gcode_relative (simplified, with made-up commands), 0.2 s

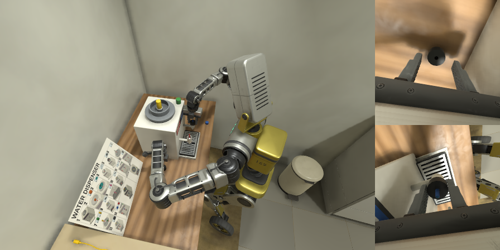R 388 -71 184, 0 -1 -100, -97 -24 1, 38. L 433 228 46, 0 0 -100, 34 -94 0, 60. Base. Camera 7 610 1066, 34 -55 -76, -86 -51 -1

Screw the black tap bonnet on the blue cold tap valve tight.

T1 G91 G1 X0.0 Y-0.1 Z0.5 A0.0 B0.1 C-1.3 S28.9
